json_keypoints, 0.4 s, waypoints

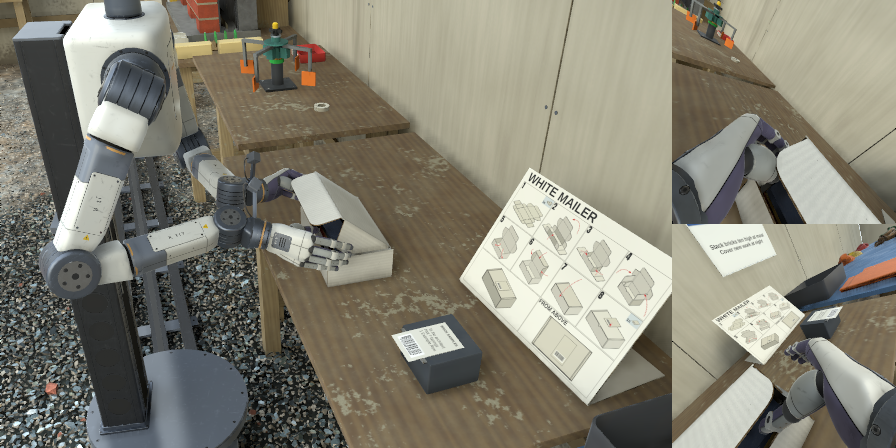R 435 -217 129, 83 41 -37, 47 -88 8, 96, tips 16 -12 123, 21 106 124, 3 106 125, -13 107 121, -29 105 102. L 440 36 121, 93 -19 -31, -22 -97 -6, 0, tips 18 -40 124, 20 -53 125, 4 -51 125, -12 -47 121, -27 -49 110. Base. Camera 227 -1377 883, 16 84 -52, 98 -18 1
{"right": {"points": [335.2, -266.9, 174.2, 407.4, -166.5, 124.4, 462.3, -268.3, 134.0], "thumb": [15.6, -12.0, 122.9], "index": [21.0, 106.0, 123.9], "middle": [3.5, 106.5, 125.0], "ring": [-12.8, 106.7, 121.5], "little": [-28.5, 104.5, 102.2]}, "left": {"points": [328.1, 58.8, 158.0, 437.6, 25.8, 120.3, 442.0, 45.3, 121.5], "thumb": [17.5, -40.0, 123.7], "index": [19.9, -53.2, 125.3], "middle": [4.1, -51.2, 124.8], "ring": [-12.1, -47.0, 120.9], "little": [-26.7, -48.9, 109.5]}, "base": [0.0, 0.0, 0.000]}

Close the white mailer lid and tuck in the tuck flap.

{"right": {"points": [397.5, -296.2, 234.7, 414.5, -200.5, 143.5, 504.2, -272.5, 158.5], "thumb": [14.6, -12.0, 122.9], "index": [21.1, 106.3, 123.6], "middle": [3.5, 106.7, 125.0], "ring": [-12.9, 106.9, 121.4], "little": [-28.6, 104.8, 102.3]}, "left": {"points": [329.3, 56.6, 156.4, 438.1, 22.4, 117.7, 442.8, 42.3, 119.0], "thumb": [9.5, -68.0, 108.7], "index": [19.5, -34.5, 116.4], "middle": [4.8, -43.6, 120.2], "ring": [-11.3, -45.2, 119.6], "little": [-27.6, -49.1, 109.6]}}
